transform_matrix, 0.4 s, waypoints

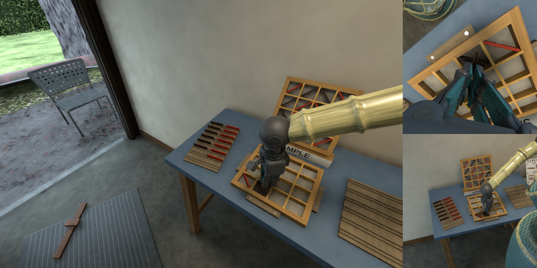R 570 -208 70, 3 -12 -99, 98 17 1, 5. Base. Camera 172 -47 608, 76 13 -64, 14 -99 -4
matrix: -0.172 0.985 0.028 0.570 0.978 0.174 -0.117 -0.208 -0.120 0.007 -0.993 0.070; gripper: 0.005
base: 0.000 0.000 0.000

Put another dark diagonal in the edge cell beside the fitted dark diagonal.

matrix: -0.248 0.968 0.030 0.543 0.961 0.250 -0.118 -0.251 -0.122 -0.001 -0.993 0.064; gripper: 0.000
